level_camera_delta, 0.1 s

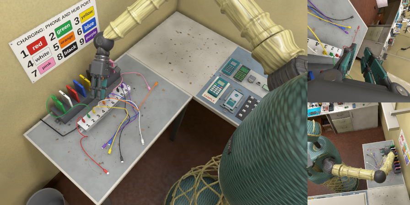R -184 872 578, -11 67 -74, -32 -72 -61, 24. Camera 1117, 6 84 53, 100 -7 0

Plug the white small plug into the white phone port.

R525509492512476515500
